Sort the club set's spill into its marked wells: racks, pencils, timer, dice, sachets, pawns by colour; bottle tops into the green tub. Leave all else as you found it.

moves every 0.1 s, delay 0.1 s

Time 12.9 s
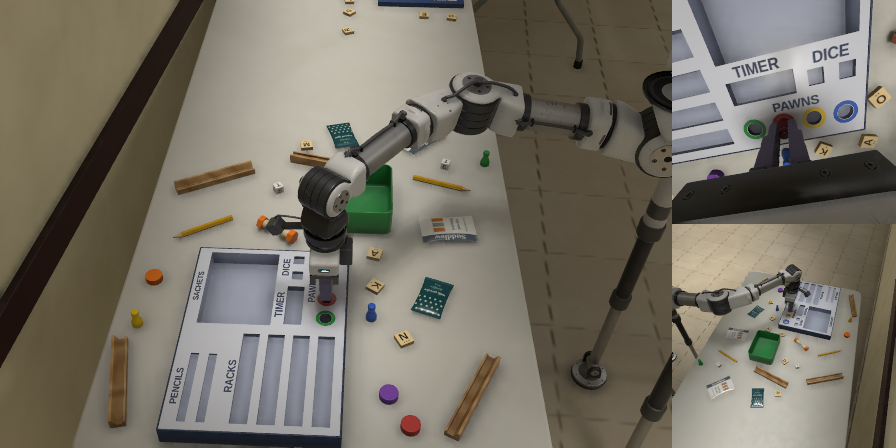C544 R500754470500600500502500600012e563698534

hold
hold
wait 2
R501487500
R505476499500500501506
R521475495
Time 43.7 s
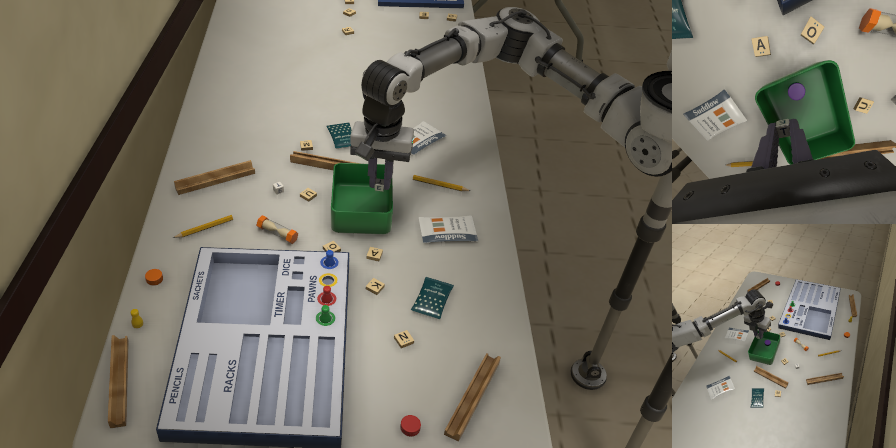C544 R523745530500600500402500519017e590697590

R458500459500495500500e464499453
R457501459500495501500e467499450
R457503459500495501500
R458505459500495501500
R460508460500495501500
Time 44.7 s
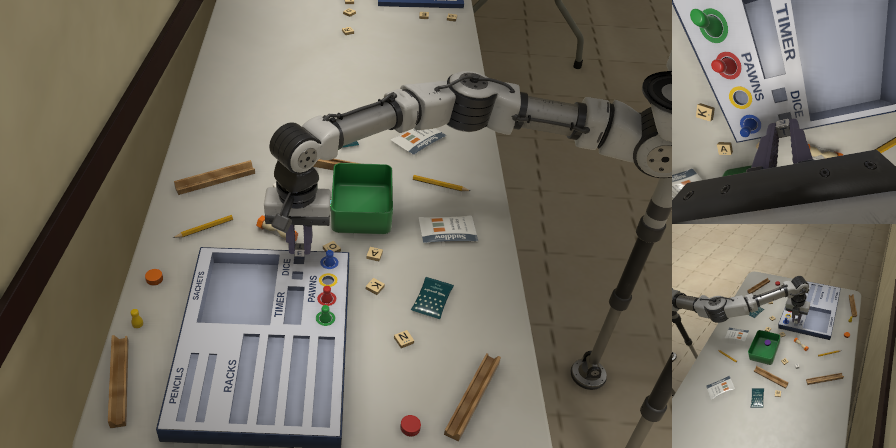C544 R487751493500600500400500504017e564702541

hold
R500500501
hold
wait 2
R501502501
R501504501
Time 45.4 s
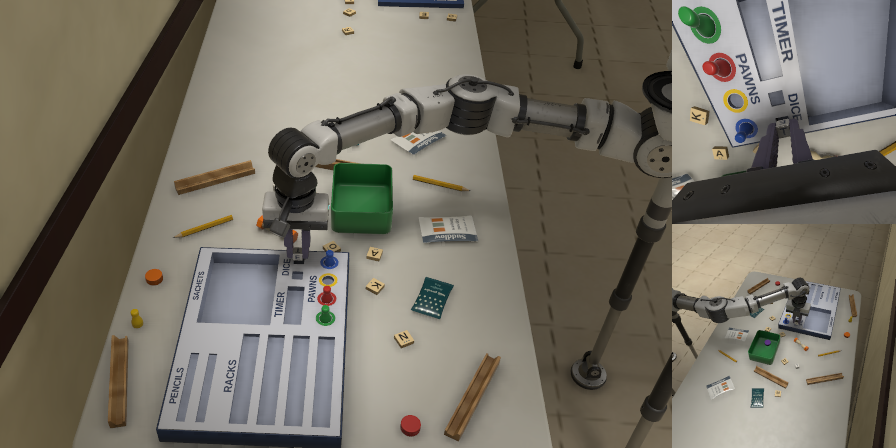C544 R487753493500600500400500504017e564703540

R500506501e500498501
R500506500e500498500
R500505500e500501501
R500505499
R500504500
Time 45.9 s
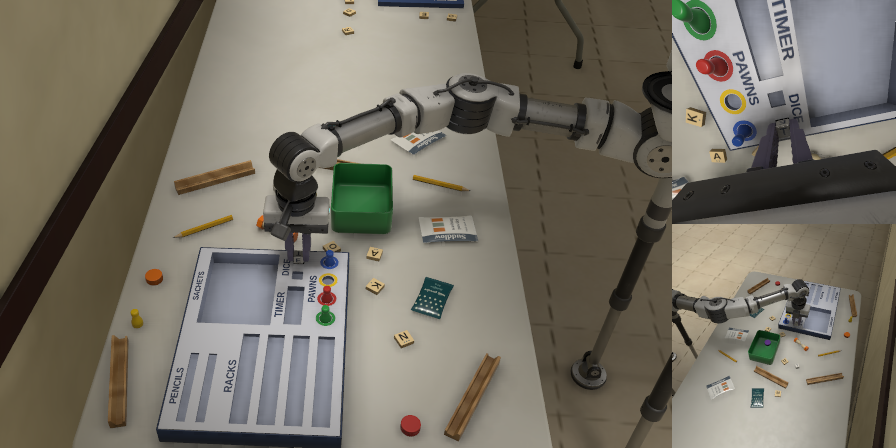C544 R487755493500600500400500504017e564703541

hold
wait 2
R500500500500500500510
R500500500500500500507
hold
hold
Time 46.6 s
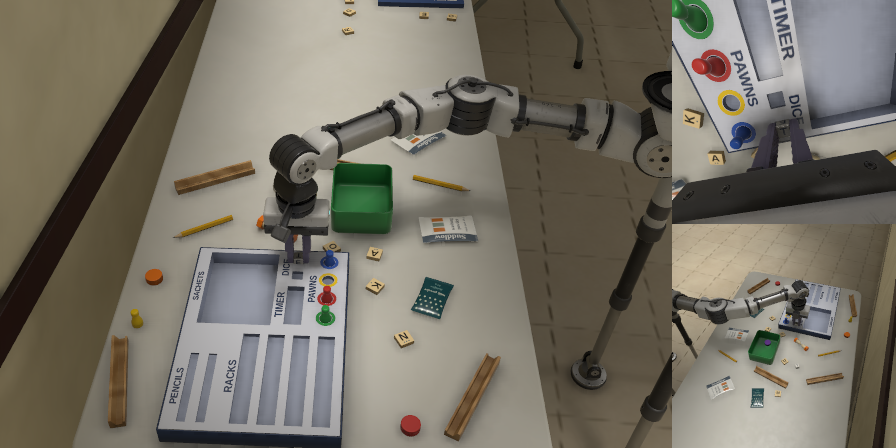C544 R487756493500600500400500504017e564703541

hold
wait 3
R500485500
R502472500500501500500
R512469504500506500500
R523478509500511500540
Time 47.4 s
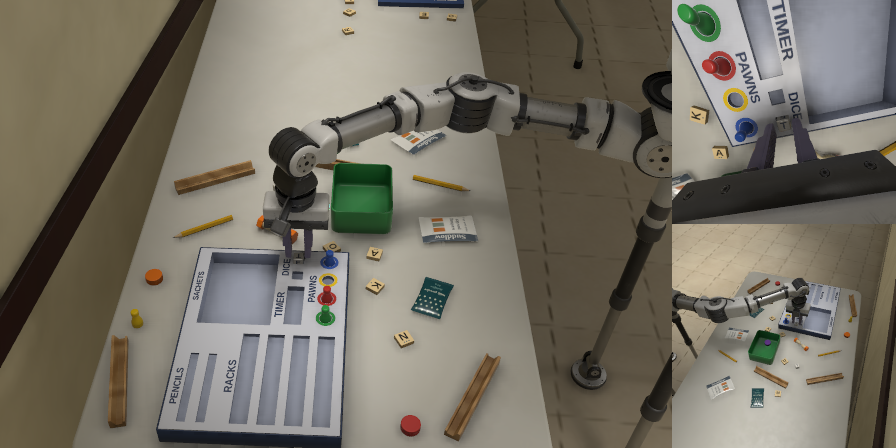C544 R487751493500600500400500504024e564701541

R530487513500516500540e512490540
R532492513500518499540e513490537
R533497513500519499540
R533499512500520499540
R533499512500520500540
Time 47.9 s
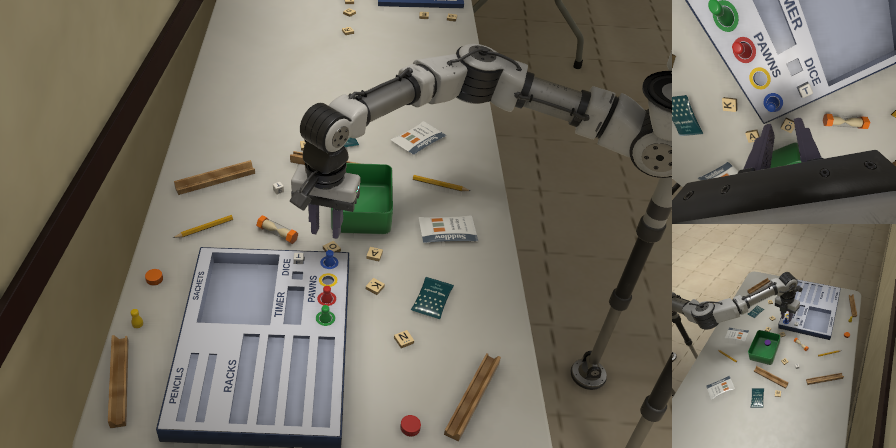C544 R501744499500600500405500530036e569696558

R533500512500520499535
R533501513500519499500e517495529
R533501513500519499500e518494528
R533501513500519500500e519494527
R533502512499520499500e519496525
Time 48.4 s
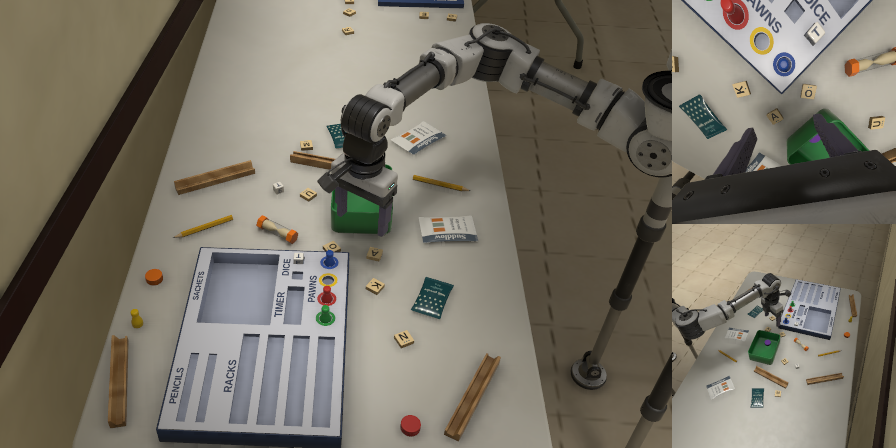C544 R517744505499600500420499560086e577694573

R533503512500520499500
R532502513500519499500
R533503513500519500500
R532504513500519500500
R532505512500519500500e521494519
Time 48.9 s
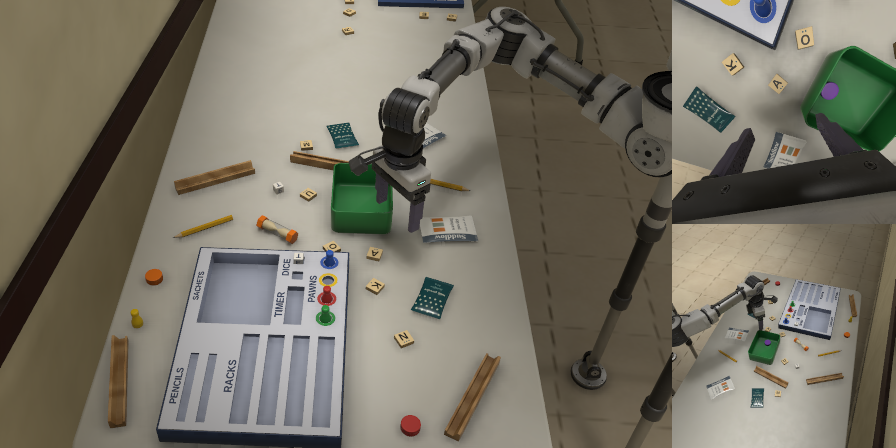C544 R534745512499600500445500584086e587692586

R532505512500519499500e522495519
R532507512500519499500e522494517
R532509512500519499500
R530512512500519499500
R527516510500518500500
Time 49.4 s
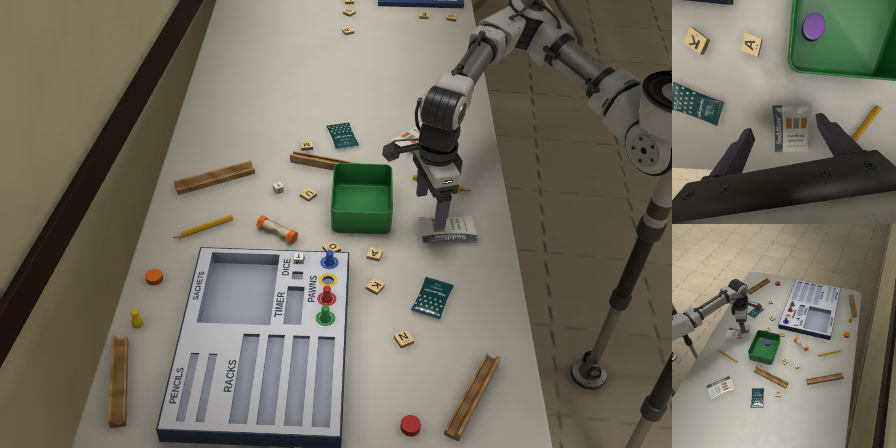C544 R550749518500600500476500597086e598690595

R519519507500513500500
R512519504
R505512502
R502505501
hold
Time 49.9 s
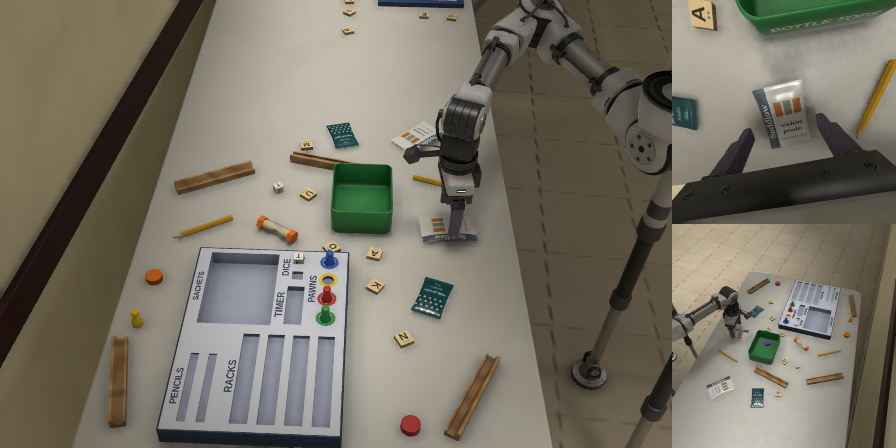C544 R559757522500600500495500600086e604693600

hold
hold
R500509500
R500518500500500500492
R500521500e498508501
R500517500e499505501
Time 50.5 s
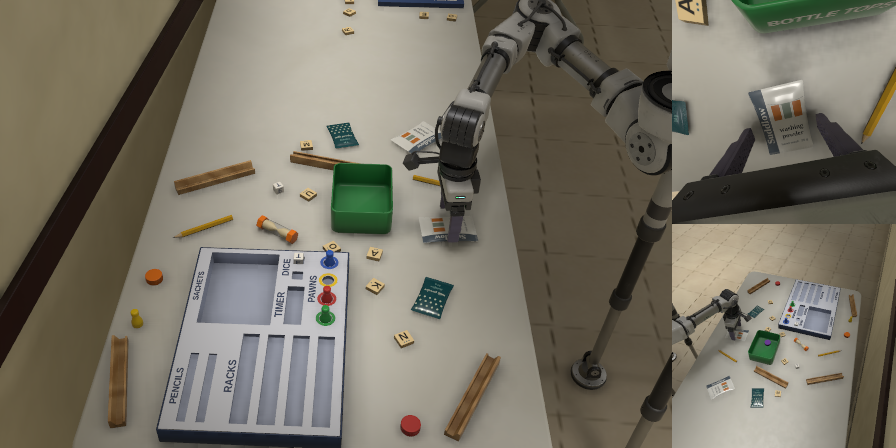C544 R559761522500600500494500600084e604695601

R500511500
R500506500
hold
R500501500500500500488
hold
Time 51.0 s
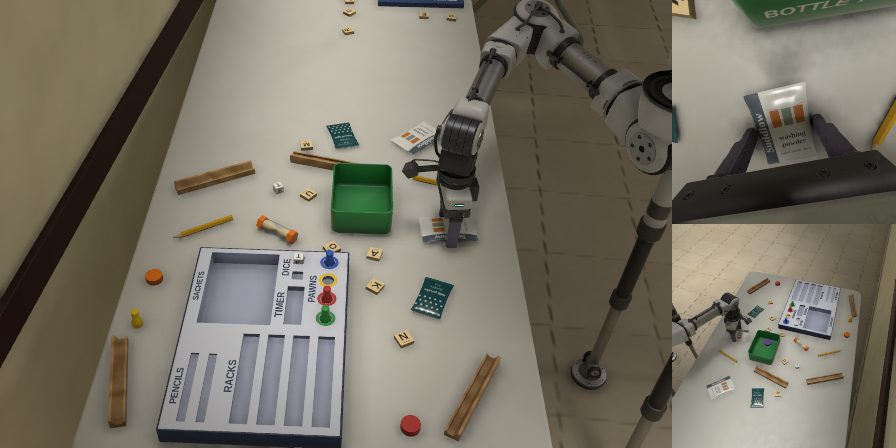C544 R559765522500600500494500600071e603696601

hold
hold
hold
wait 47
R500487500
R500472500
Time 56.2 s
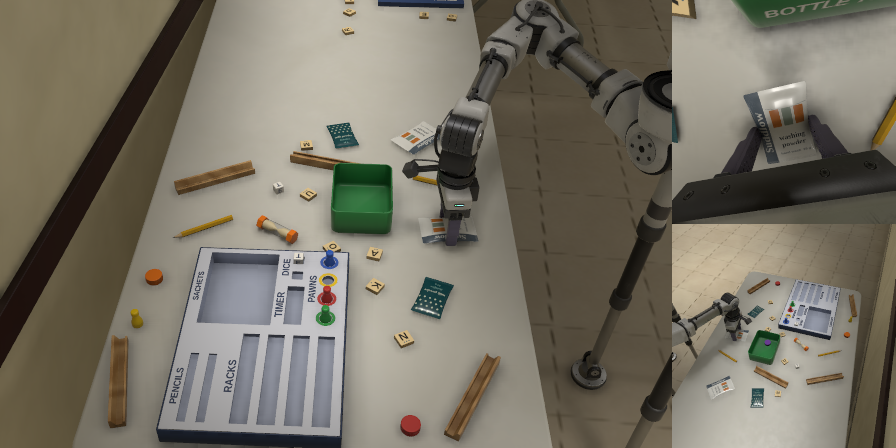C544 R559765522500600500494500600066e603696601

R500463500
R500463501e505482498
R500463501e505480497
R500465500e505481497
R500477499e502490498
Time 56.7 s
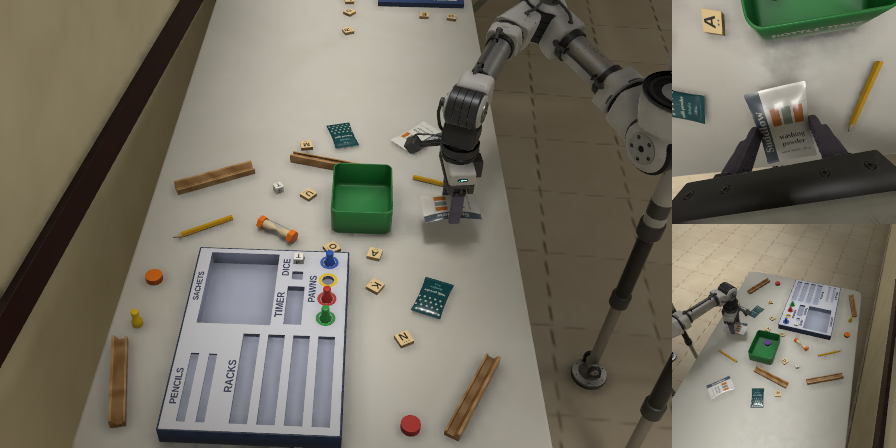C544 R559749522500600500494500600066e606689600

hold
R500500500
hold
hold
B503504500
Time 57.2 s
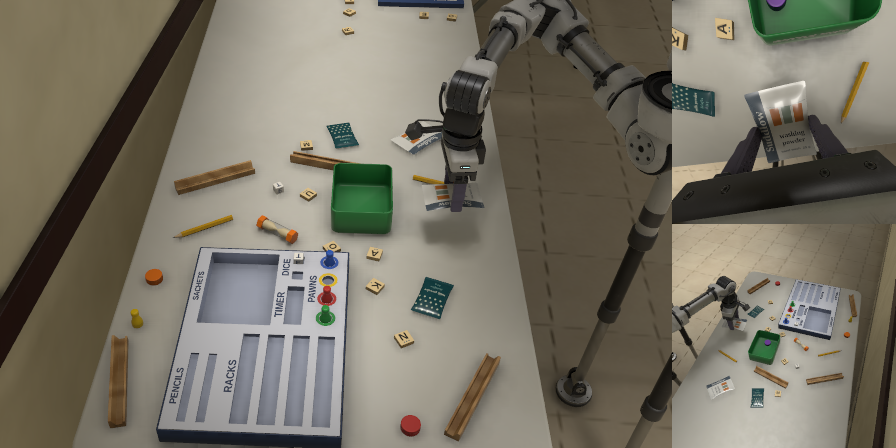C544 R559743522500600500494500600066e606686600

B510511500
B519521500
B526529500
B531535500
B534538500
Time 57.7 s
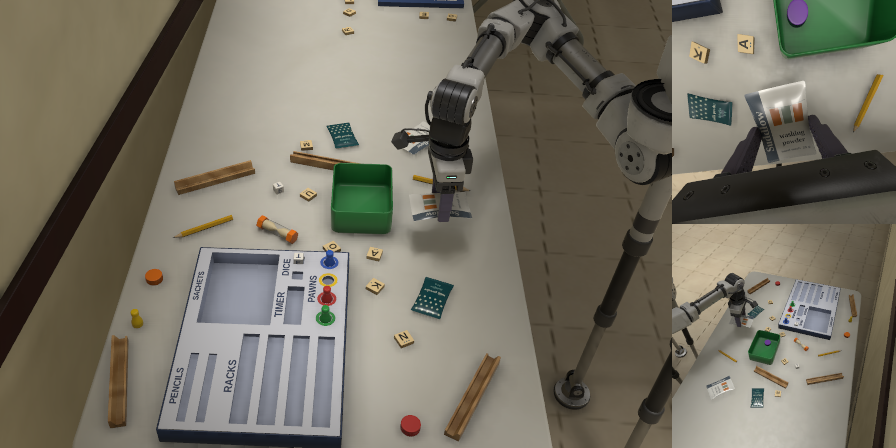C544 R551743513500600500494500600066e600686593

B534539500
B532536500
B528532500
B522525500
B514516500
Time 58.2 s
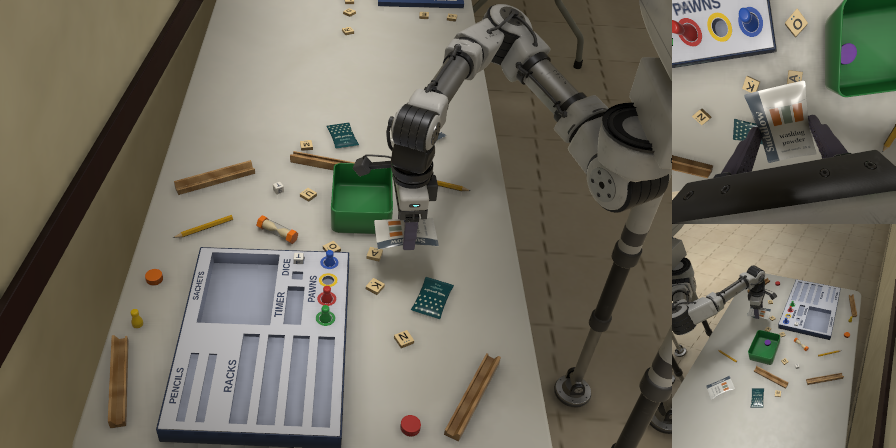C544 R534743496500600500494500600066e583686575

hold
hold
hold
hold
hold
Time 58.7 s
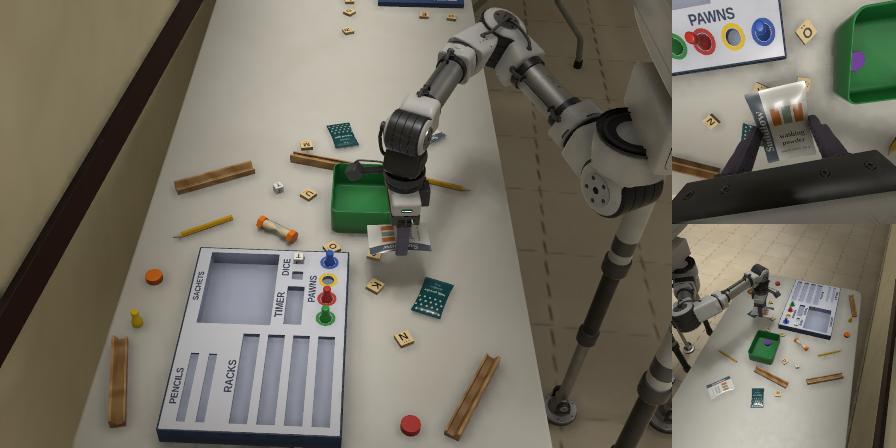C544 R532743493500600500494500600066e579686571

hold
R491490497
R480481493
R464482487500501500500
R452490483500502500500e467495473
R444496481500502500500e463498468
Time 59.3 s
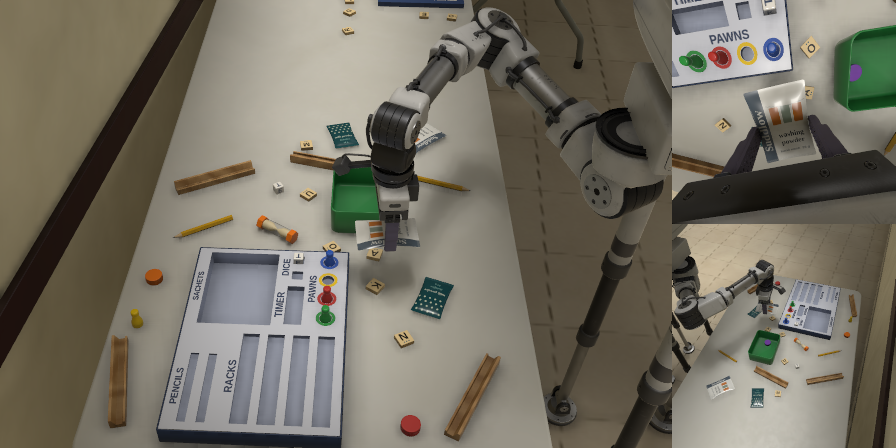C544 R524737490500600500495500600066e574685567

R443499481500502500500e464501466
R443501481500502501500e465503464
R443503481500503501500e466506462
R443504480e467508459
R443507480500502501500e468510456
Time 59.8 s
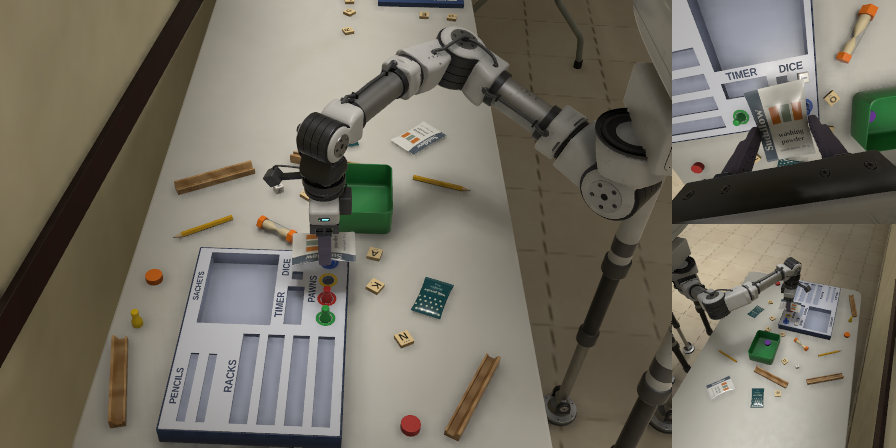C544 R496737480500600500499500600066e555685549

R443509481500502501500e470511453
R444512481500502501500e473514450
R448519483500502501500e476518450
R455525485500502501500e481519453
R471527491
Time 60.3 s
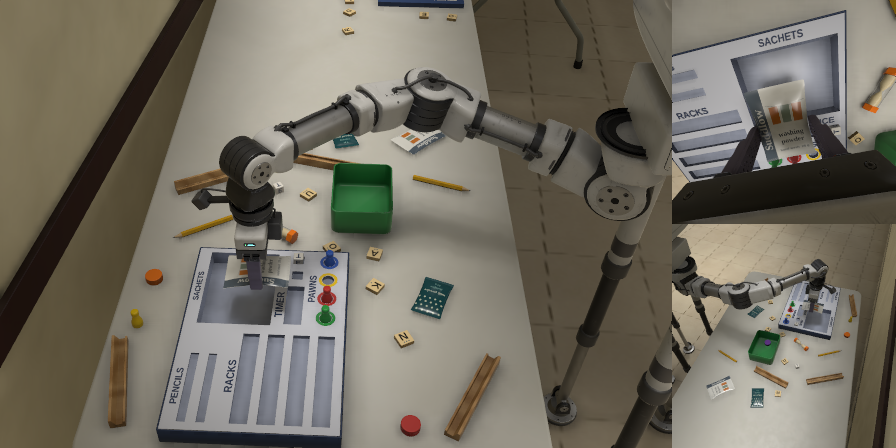C544 R469742470501600500502500600066e541692524

R486525495
R495515499
R498506500
hold
hold
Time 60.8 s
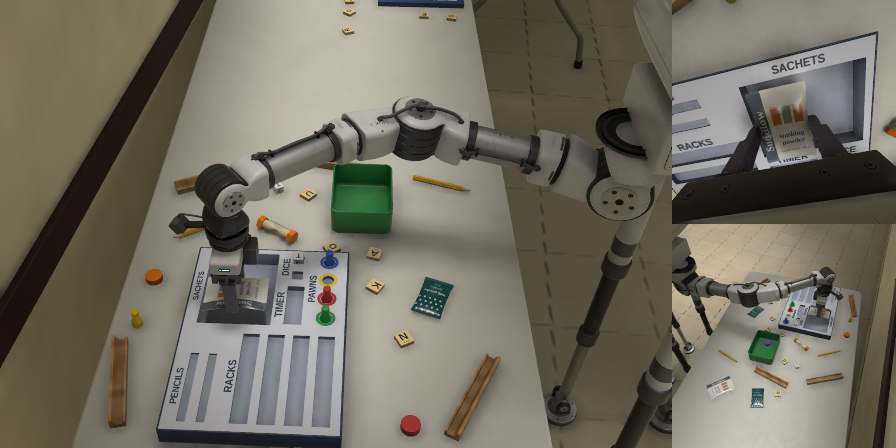C544 R461751468500600500503500600066e538698516

hold
R500510501500501500500
R500519502
R500525502
R499522501
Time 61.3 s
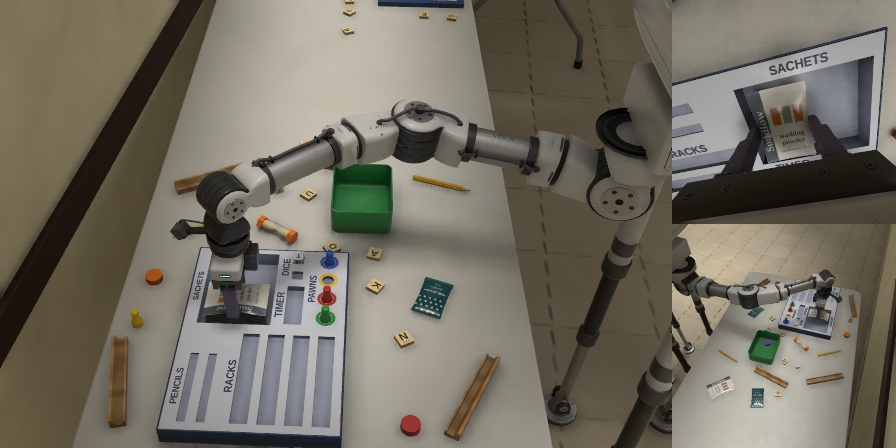C544 R461755468500600500504500600066e537700516

R500517500
R500513500
R500508500
R500504500
hold
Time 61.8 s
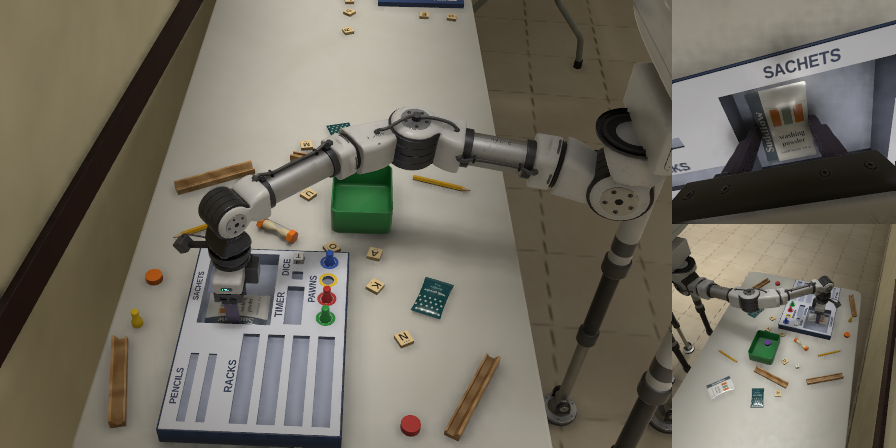C544 R460763468500600500504500600066e537704517

hold
hold
R500500500500500500510
hold
hold
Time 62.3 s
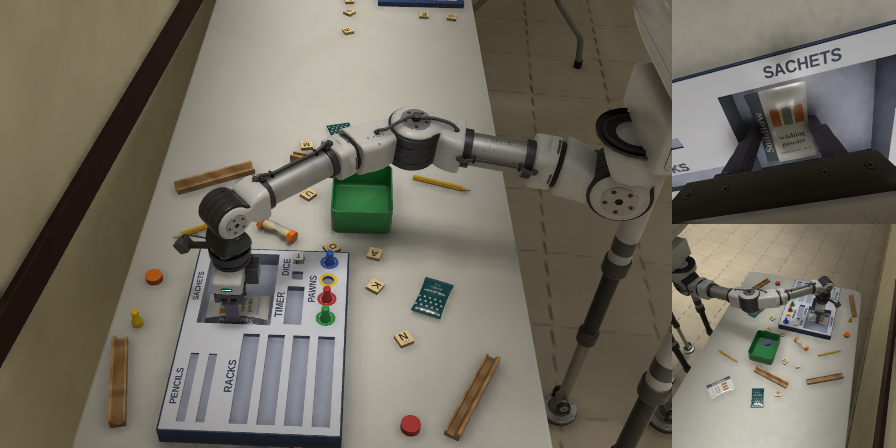C544 R460764468500600500504500600068e537704517

hold
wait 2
R500484500e501489499
R501470502500499500500e502481500
R504466512500493500500
R507477523500487500522
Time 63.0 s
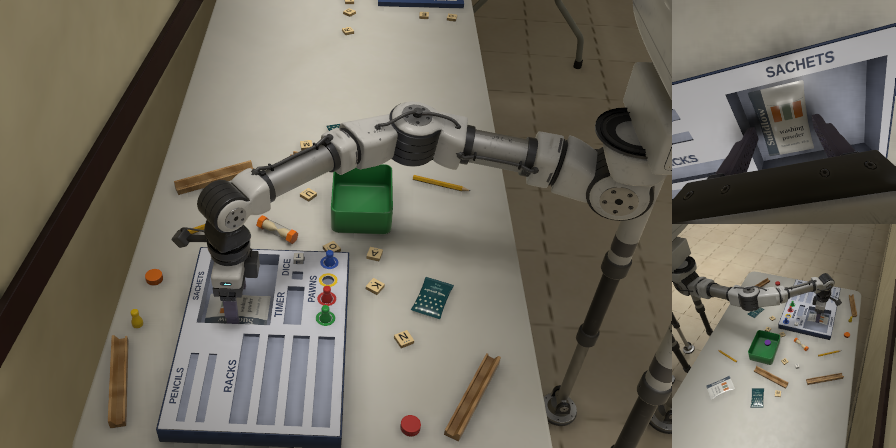C544 R460758468500600500504500600076e537701517

R508486531500482500500
R510491533500480500500
R510495533500479500500e513494530
R510497534500480500500
R510498534500480500500
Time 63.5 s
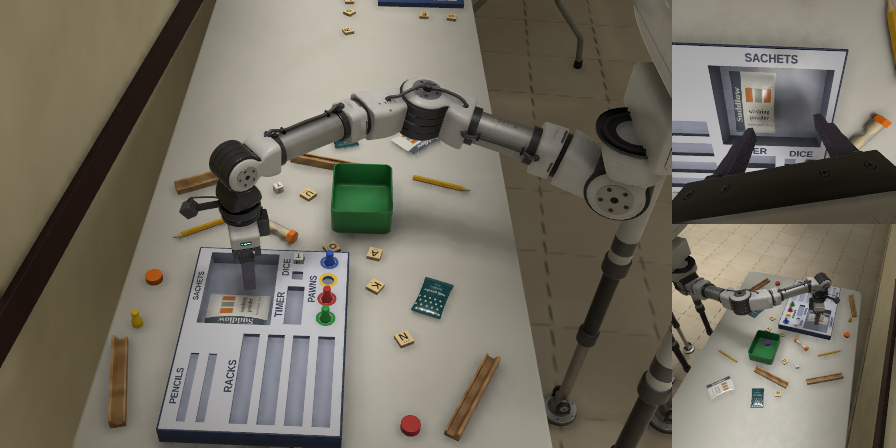C544 R465750483499600500474500597087e542697530

R510499534500480499500
R510501534500480499500
R510501534500480500500
R511502534500479500500e516500525
R511503533500479500500e516499523
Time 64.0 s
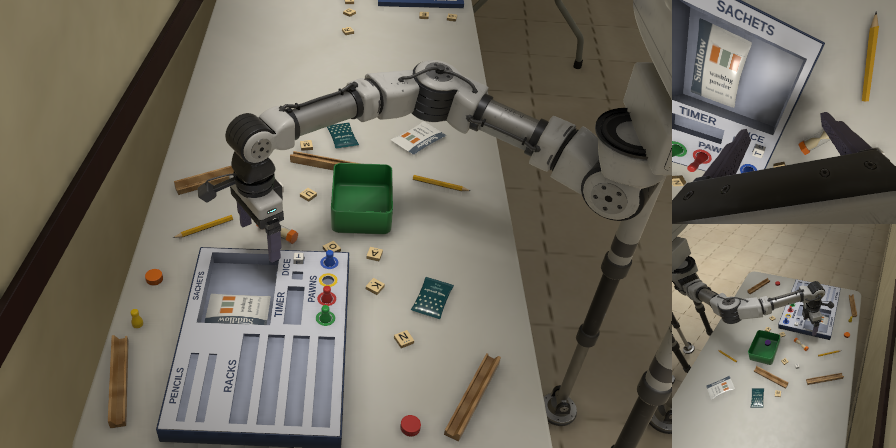C544 R469750500500600500442500581098e549697544

R510505533500480500500e515500521
R509507532500481500500
R508511527500485500500
R506513520500491500500
R503510510500496500500
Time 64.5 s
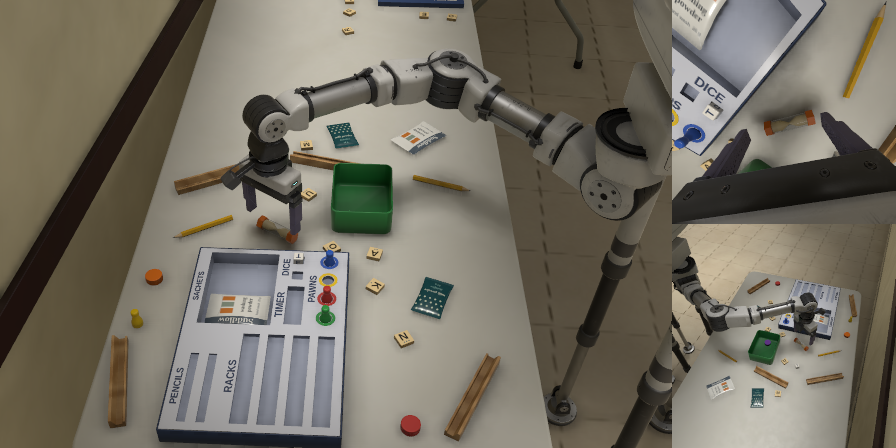C544 R474753516500600500418500557098e557698555

hold
R500500500
hold
hold
R500507500
R500513500500500500497
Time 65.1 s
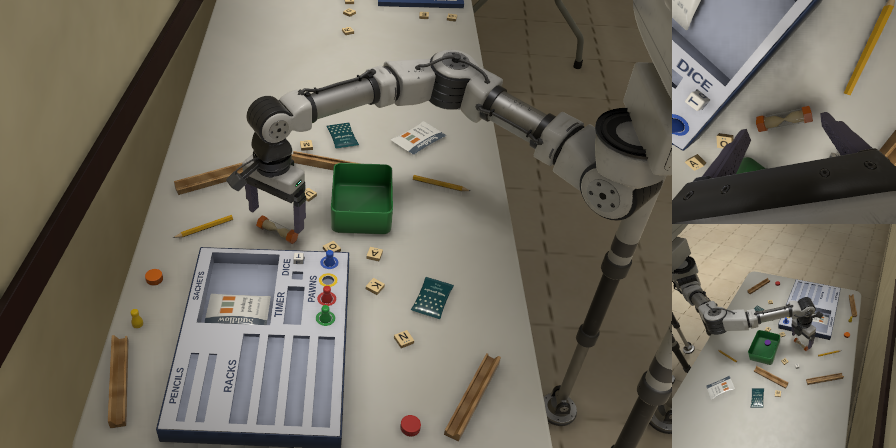C544 R475755519500600500416500554098e558700557

R500516501
R500513500
R500509500
R500505500500500500497
hold
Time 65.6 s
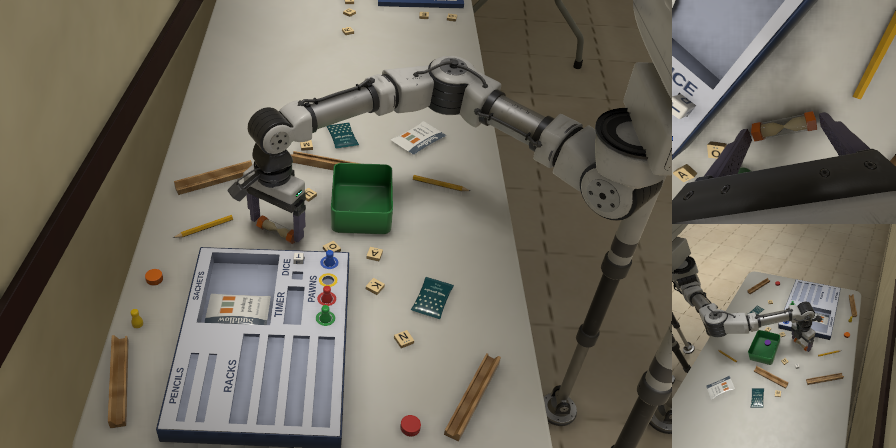C544 R475762519500600499416500554092e558703557

hold
R500500500500500500497
hold
R500500500500500500497
hold
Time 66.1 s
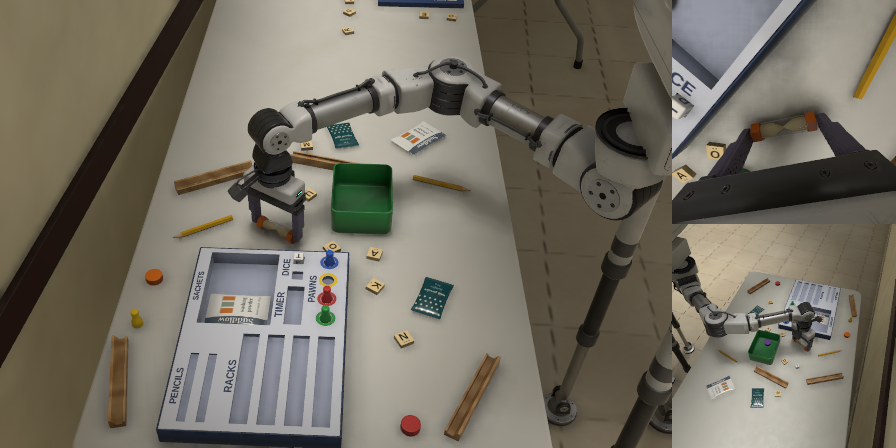C544 R475762519500600499416500554086e558704557

R500500500500500500497
hold
R500500500500500500497
hold
R500500500500500500497
hold
R500500500500500500497
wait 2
R500487497501503500500e500491498
R501475493501507500500e499484496
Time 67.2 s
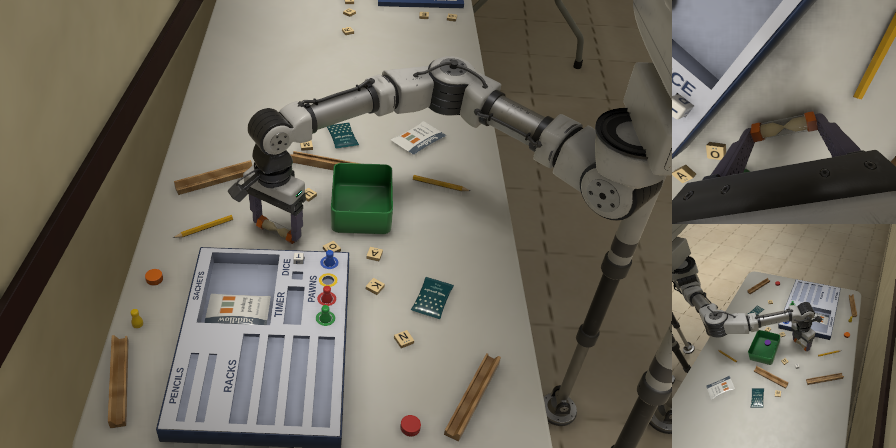C544 R475762519500600499416500555083e558704557

R503470484500512500500e498481494
R505475476499516500500
R506480470500519500500
R506484466500520500500
R506488464500520500500
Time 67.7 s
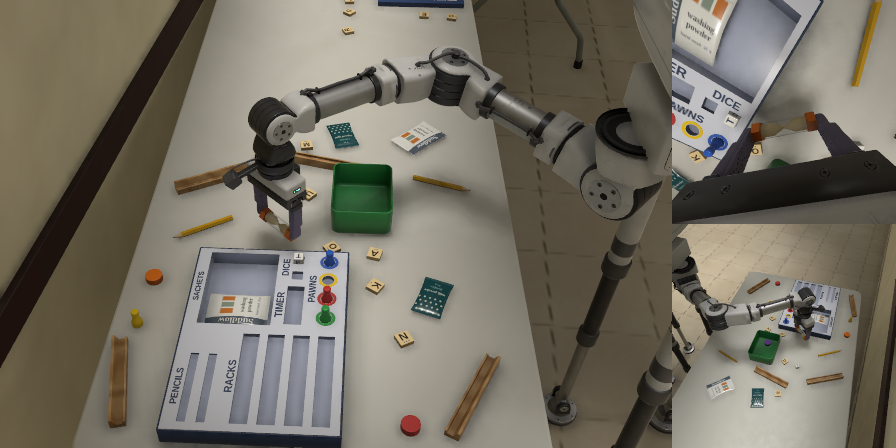C544 R477749508499600500433500574083e556696554

R507491464500519499500e492489486
R507492463500519499500
R507493463500520500500
R507495462500520500500
R507497462500519500500e491493483
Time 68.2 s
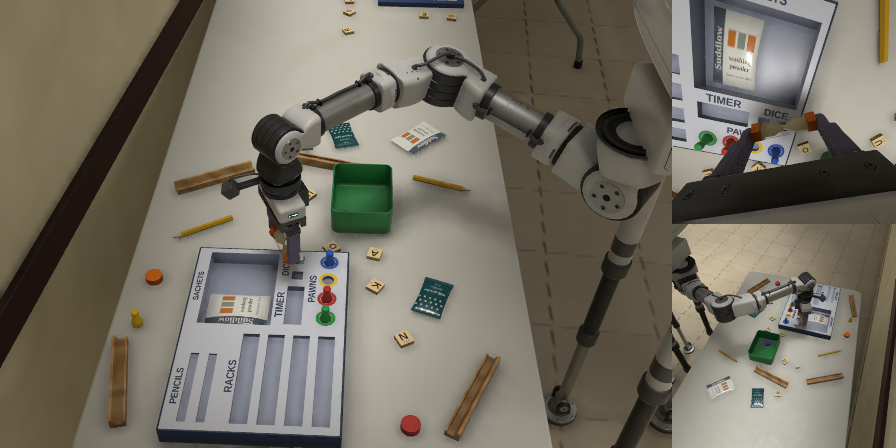C544 R481745490500600500462500593083e552692547

R507499462500519500500e491493482
R507502463500519500500e491495482
R507507464499520500500
R506511467499519500500
R505516476500512500500
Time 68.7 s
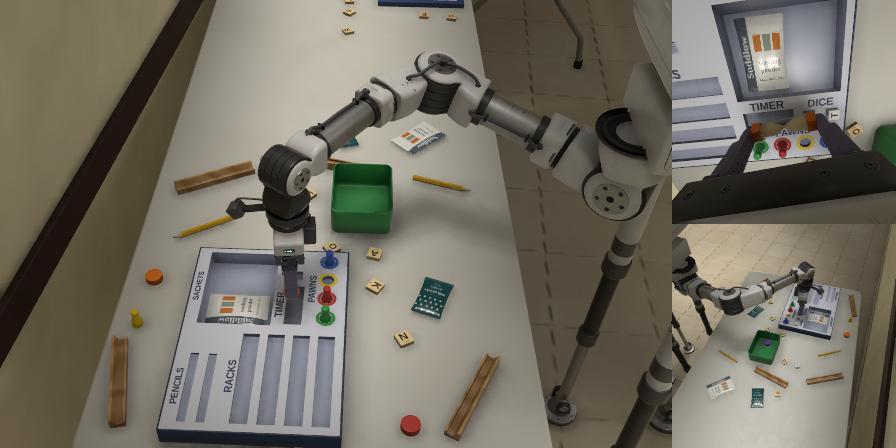C544 R485746471500600500496500600083e547690538

R503518486500505500500
R501513495
hold
hold
hold
hold
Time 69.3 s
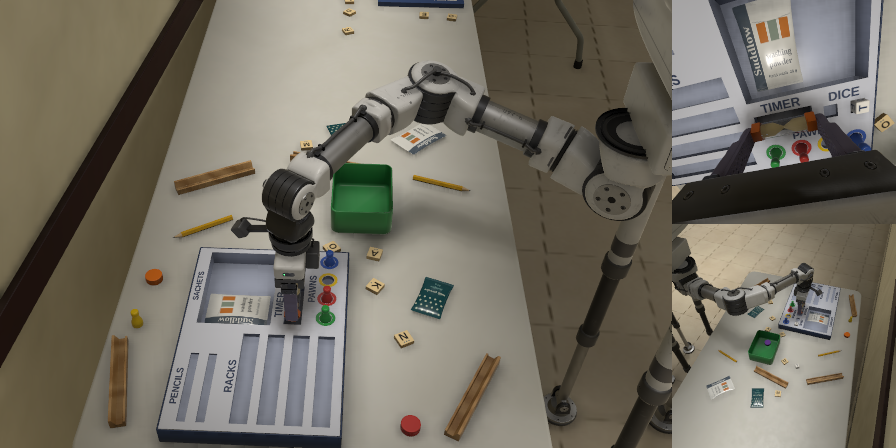C544 R486752466500600500503500600083e545693535

R500502500
R500504501
R500506501
R500506500
R500508499e499499498
R500510500e499501499
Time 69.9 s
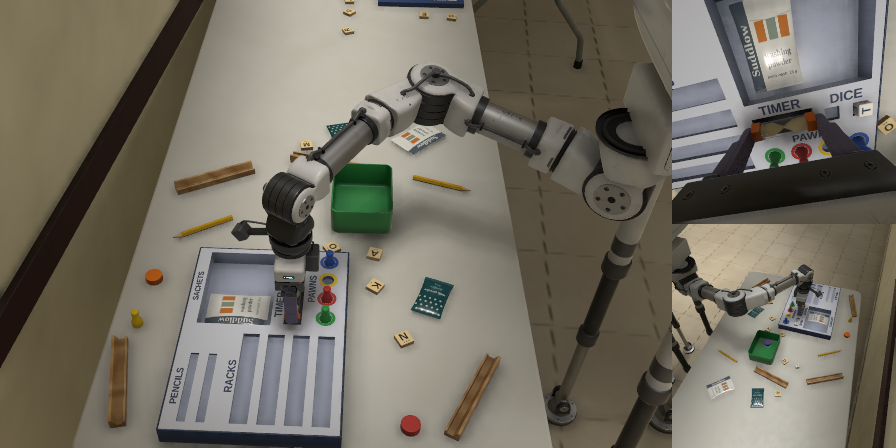C544 R486754466500600500503500600083e545694535

R500508500
R500504500500501500500
hold
hold
R500500500500500500506
hold
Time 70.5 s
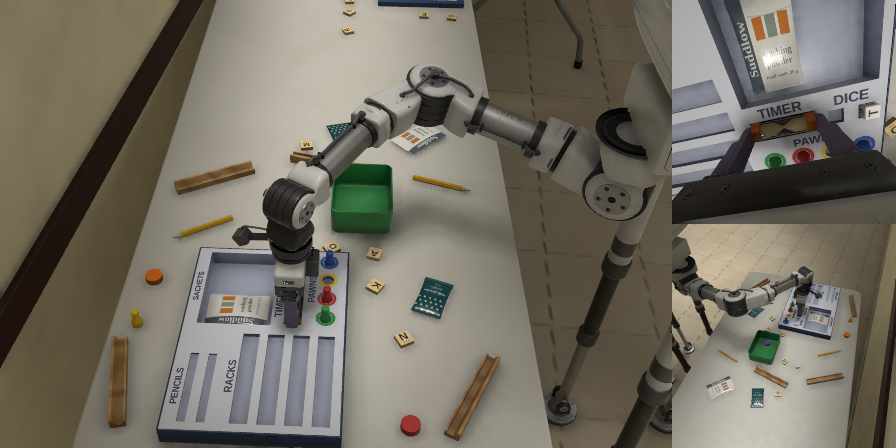C544 R486756466500600500504500600083e545694535

hold
hold
hold
hold
R501486501500498500500
R505473501500496500500
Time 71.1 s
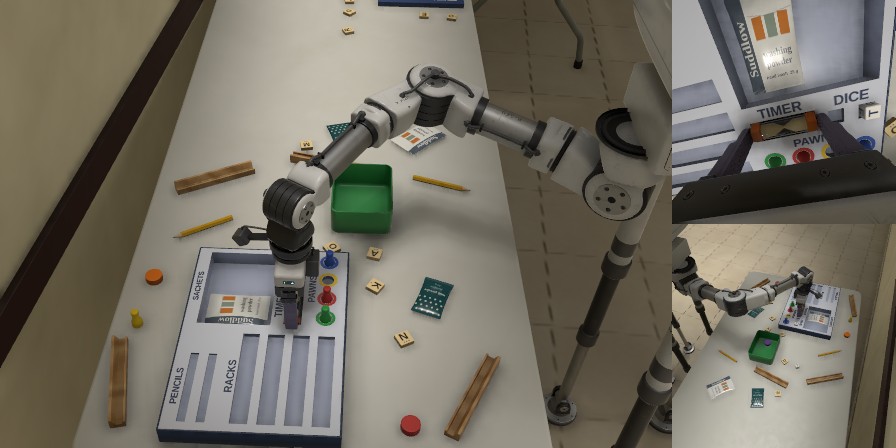C544 R486756466500600500504500600089e545694535

R514469503500490500500
R525476504500483500497e511486514
R532485506500480500500e514488519
R536491506500479499500
R537497506500480499497
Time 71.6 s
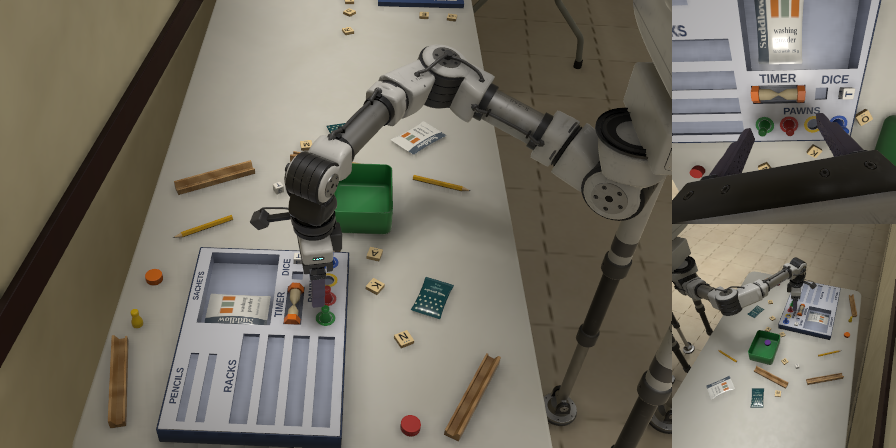C544 R496744468499600500480500598086e549688541

R538500506500480499500
R538502506500479500497e514501520
R538503506500479500500e515499519
R538504506500480499497
R538505507500480499500
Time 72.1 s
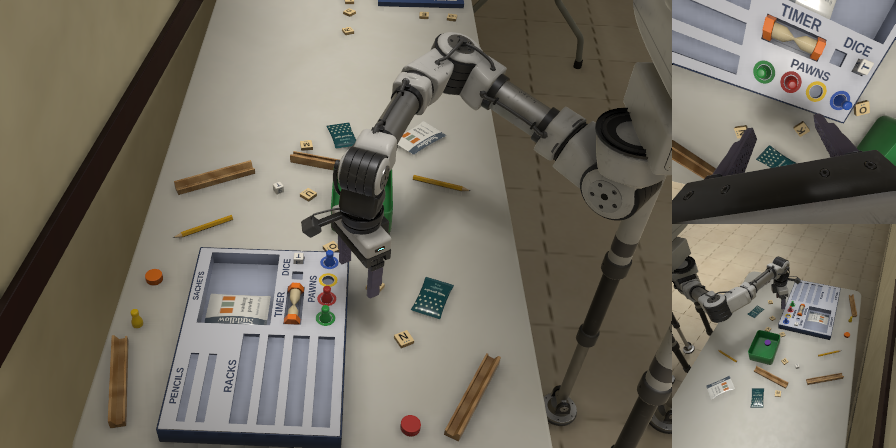C544 R515745471499600500446500584077e556688552

R537506507500479499497
R537508507500479500500e514504516
R537509506500480500497e513505514
R537510506501480500500e512507514
R536513506500480499497e511511513
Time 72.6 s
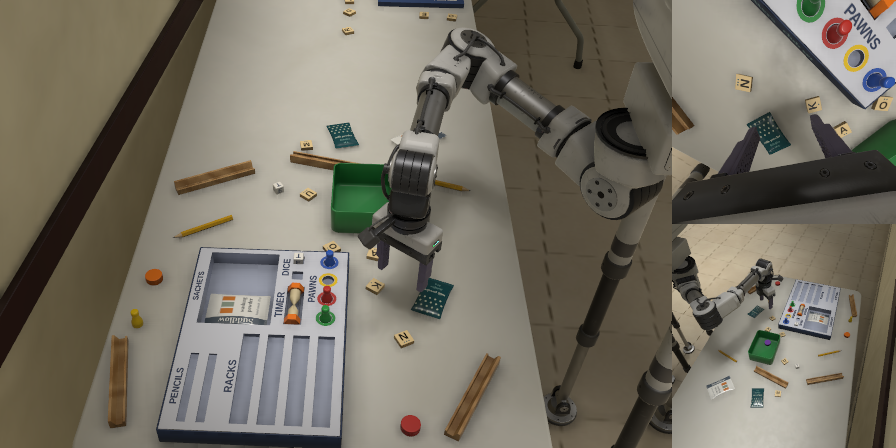C544 R534748475499600500420499559071e564691560

R533515506500481499500
R526517504500486499500
R517518502500492500500
R508513501500497500500
hold
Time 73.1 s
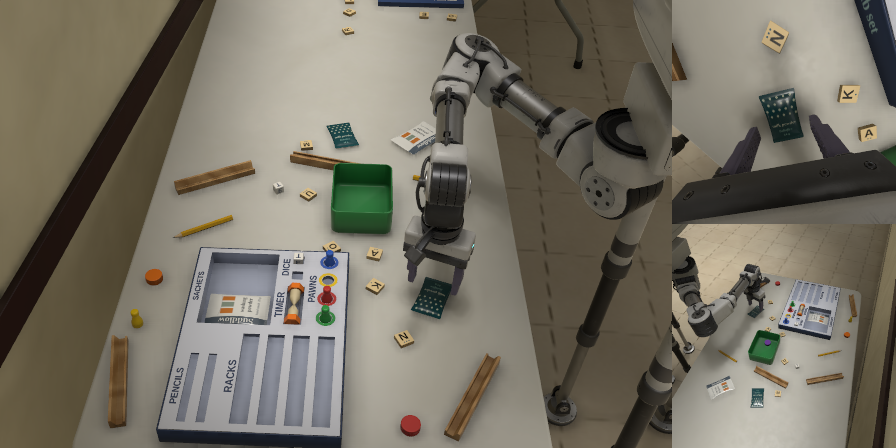C544 R548757477499600500407499538068e568696566

hold
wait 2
R500509500
R500518500500500500491
R500521500
R500516500
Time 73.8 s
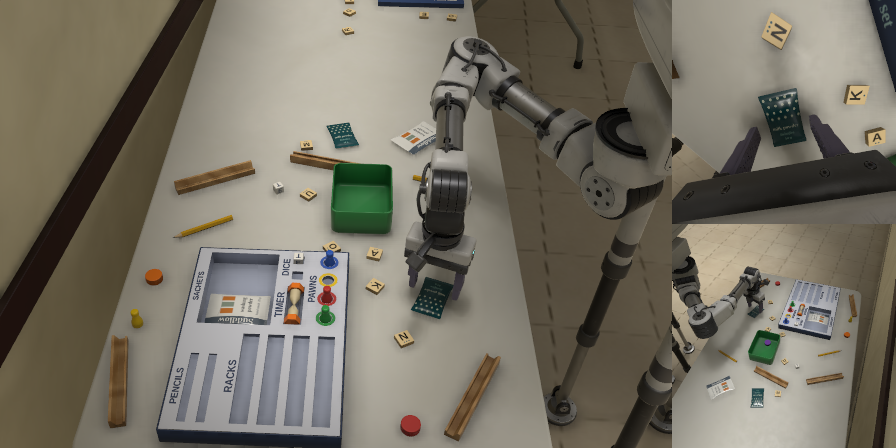C544 R548760477500600500407500538068e567699566

R500510500
R500506500
hold
hold
R500502500500500500487
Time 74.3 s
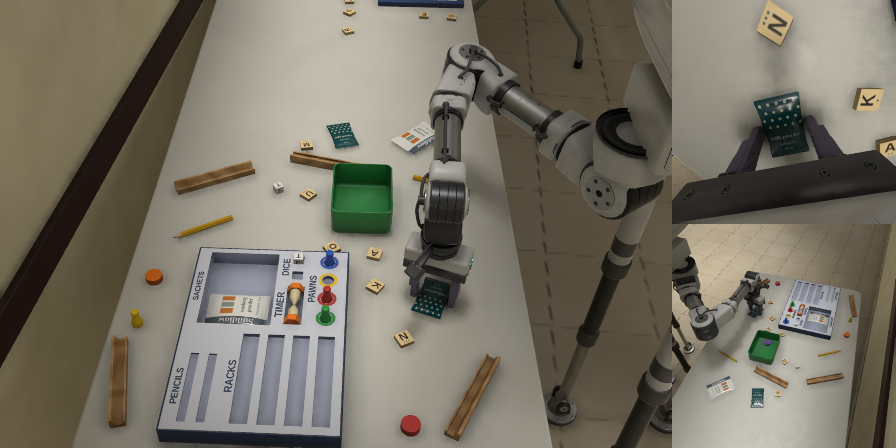C544 R548765477500600500407500538059e567702566

hold
hold
hold
hold
hold
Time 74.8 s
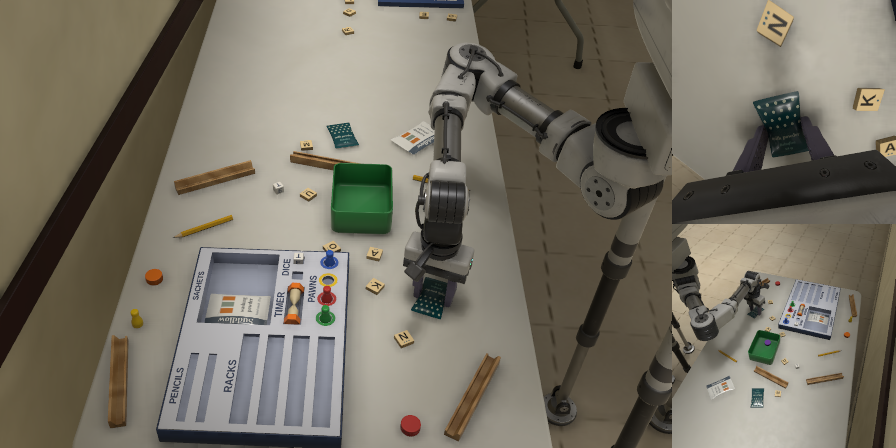C544 R548765477500600500407500538047e567702566

R499487500500500500497e501489498
R497472500500501500509
R487463502500508500500
R475465503500515500500
R463472504500519500500
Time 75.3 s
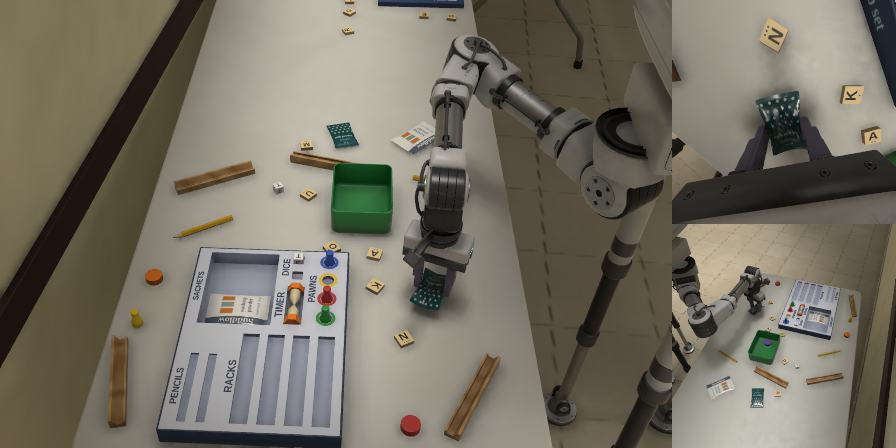C544 R546756477499600500409500541044e568696566

R457480505500519500500e495486492
R454486506500519500500
R452490506500519500500
R452493506500520500500
R451495506500520500500e487494485
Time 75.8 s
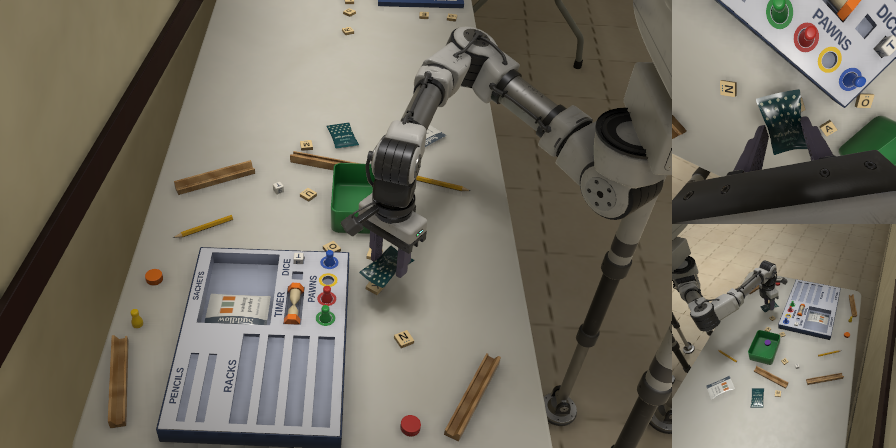C544 R524746480500600500427500569046e564691561

R451495506501520501500
R451496506501519501500
R451498506500519501500
R451499506500519500500e483502480
R451500506500520501500e482500477
